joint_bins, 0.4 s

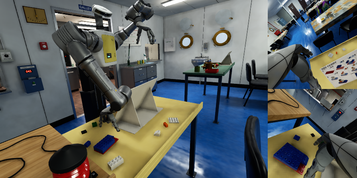R joints 56 79 -111 90 -67 65 18, 310 -479 77, -2 0 -100, -98 20 2, 74, tips 9 -10 133, 16 113 134, 7 47 80, -11 44 71. L joints 122 44 -81 114 -87 79 -94, 433 -42 542, -9 5 -99, -97 21 10, 104, tips 9 10 133, 25 -112 135, 6 -113 135, -11 -113 131. Torso joints 821. Base. Camera 683 -1054 477, -32 91 -27, 95 31 -8

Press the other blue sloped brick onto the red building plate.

127 132 127 131 126 128 126 157 129 135 129 128 123 129 128 128 128 128 128 128 128 128 128 128 128 128 128 255 128 128 128 128 128 128 128 128 128 128 128 128 128 128 128 128
